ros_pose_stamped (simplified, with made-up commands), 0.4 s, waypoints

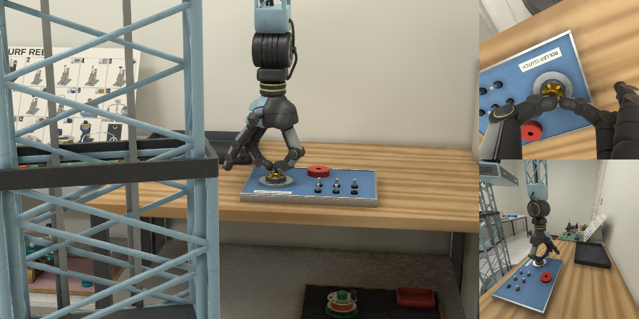R 447 -393 49, 0 -1 -100, 70 71 0, 2, tips 0 -15 158, 30 106 171, 0 10 161, -30 113 167. Camera -1277 19 580, 94 -18 -28, -19 -98 -1
pose: {position: {x: 0.4471, y: -0.3928, z: 0.0491}, orientation: {x: 0.381, y: 0.925, z: -0.002, w: 0.002}}
gripper: {position: 0.0017}
thumb: {thumb_x: 0.0000, thumb_y: -0.0152, thumb_z: 0.1583}
index: {index_x: 0.0303, index_y: 0.1058, index_z: 0.1707}
middle: {middle_x: 0.0000, middle_y: 0.0098, middle_z: 0.1608}
ring: {ring_x: -0.0303, ring_y: 0.1126, ring_z: 0.1671}

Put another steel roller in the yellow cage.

pose: {position: {x: 0.4314, y: -0.4103, z: 0.0621}, orientation: {x: 0.373, y: 0.928, z: -0.002, w: 0.002}}
gripper: {position: 0.0131}
thumb: {thumb_x: 0.0000, thumb_y: -0.0199, thumb_z: 0.1582}
index: {index_x: 0.0303, index_y: 0.1230, index_z: 0.1588}
middle: {middle_x: 0.0000, middle_y: 0.0162, middle_z: 0.1608}
ring: {ring_x: -0.0303, ring_y: 0.1226, ring_z: 0.1593}
